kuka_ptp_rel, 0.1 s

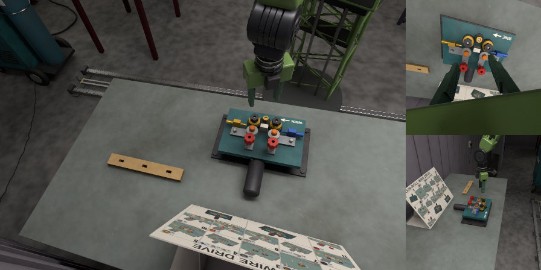R joints -14 41 114 0 25 140, 767 173 1047, 0 0 -100, -81 59 0, 60. Torso joints 816. Base. Camera 1200 421 1648, -34 -42 -84, -67 73 -10

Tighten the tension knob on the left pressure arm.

END
